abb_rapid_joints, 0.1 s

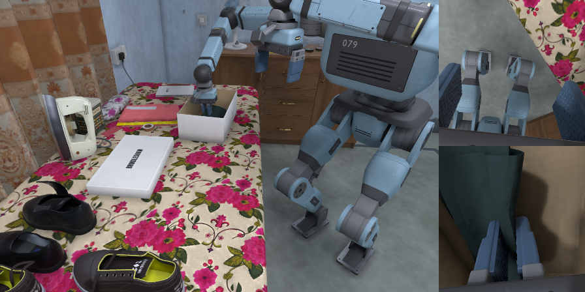R joints 82 76 -109 108 85 -66 -6, 464 -489 814, -6 7 -100, 61 -78 -9, 12. L joints 98 13 -83 84 -83 100 -108, 600 -8 1138, 0 0 -100, 0 -100 0, 94. Torso joints 266. Camera 1152 438 1349, -54 -66 -53, -77 63 0
T_ROB_R: MoveAbsJ [81.7,76.4,-109.0,108.0,84.7,-65.5,-6.1], vmax, fine, tool0;
T_ROB_R: g_MoveTo 12.3;
T_ROB_L: MoveAbsJ [97.9,13.0,-82.8,84.1,-83.2,99.7,-107.9], vmax, fine, tool0;
T_ROB_L: g_MoveTo 94.0;
Set_torso [266.5];

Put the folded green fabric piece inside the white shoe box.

T_ROB_R: MoveAbsJ [80.2,75.4,-109.6,107.1,79.8,-63.5,-3.8], vmax, fine, tool0;
T_ROB_R: g_MoveTo 7.2;
